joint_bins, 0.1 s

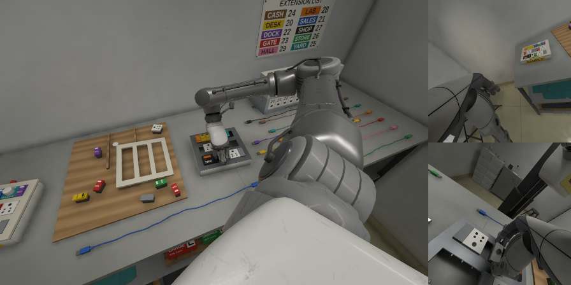R joints 23 85 -41 112 114 -89 -116, 375 -469 63, 1 0 -100, -80 60 -1, 41, tips 14 21 134, 26 78 135, 7 79 135, -11 46 60. L joints 35 138 -59 133 103 -20 18, 406 562 310, 0 0 -100, -100 0 0, 104, tips 9 10 133, 25 -112 135, 6 -113 135, -11 -113 131. Torso joints 781. Base. Head -52 46. Camera 101 -64 641, 42 -55 -72, -79 -61 0

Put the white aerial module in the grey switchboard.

128 129 128 128 129 128 128 102 128 128 128 128 128 128 129 129 128 128 128 128 128 128 128 128 128 128 128 255 128 128 128 128 128 128 128 128 128 128 128 128 128 128 128 128 128 128
